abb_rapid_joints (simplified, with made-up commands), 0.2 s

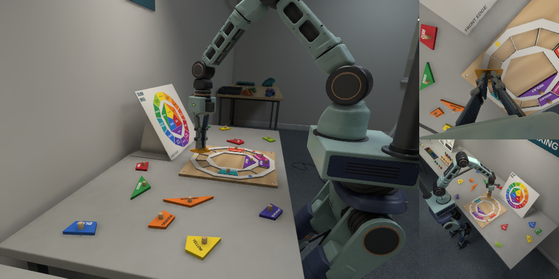R joints 24 39 3 102 4 42 5, 488 -157 101, -2 10 -100, -49 -87 -8, 11. Torso joints 375. Base. Camera 260 827 427, 18 -94 -29, -98 -20 4
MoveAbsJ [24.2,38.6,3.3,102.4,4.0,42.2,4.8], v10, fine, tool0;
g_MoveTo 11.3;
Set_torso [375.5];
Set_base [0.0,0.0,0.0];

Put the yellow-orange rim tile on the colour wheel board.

MoveAbsJ [30.5,42.3,3.7,96.8,2.3,44.9,-4.9], v400, fine, tool0;
g_MoveTo 0.0;
Set_base [-0.2,-0.3,0.0];
